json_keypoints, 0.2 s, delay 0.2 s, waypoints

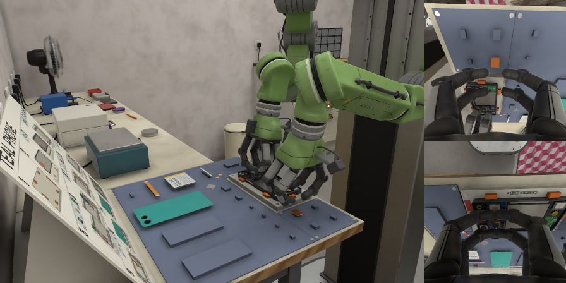R 347 -32 23, 21 0 -98, -2 100 0, 0, tips 19 -7 131, 18 6 131, -18 7 131, -18 -6 131. L 375 125 35, 0 -21 -98, 100 1 0, 20, tips 18 18 130, 18 -18 130, -18 -18 130, -18 19 130. Base. Camera 788 562 359, -45 -84 -32, -88 48 -4
{"right": {"points": [321.8, -32.3, 140.3, 347.5, -41.7, 23.0, 347.2, -21.7, 23.1], "thumb": [18.5, -6.8, 131.2], "index": [18.4, 6.4, 131.3], "middle": [-18.4, 6.7, 131.2], "ring": [-18.4, -6.5, 131.4]}, "left": {"points": [374.7, 150.5, 152.1, 395.4, 125.5, 34.8, 355.0, 125.2, 34.7], "thumb": [18.4, 17.9, 130.1], "index": [18.4, -18.5, 130.5], "middle": [-18.4, -18.4, 130.2], "ring": [-18.4, 18.6, 130.2]}, "base": [0.0, 0.0, 0.000]}

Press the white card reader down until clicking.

{"right": {"points": [320.5, -32.1, 130.0, 347.5, -41.8, 13.1, 347.2, -21.6, 13.1], "thumb": [18.5, -4.8, 129.2], "index": [18.4, 2.4, 128.3], "middle": [-18.4, 0.5, 127.7], "ring": [-18.4, -0.2, 128.0]}, "left": {"points": [374.7, 149.4, 152.8, 395.2, 125.7, 35.3, 354.6, 125.3, 35.3], "thumb": [18.4, 18.1, 130.1], "index": [18.4, -18.6, 130.4], "middle": [-18.4, -18.5, 130.1], "ring": [-18.4, 18.7, 130.2]}, "base": [0.4, -0.4, 0.000]}
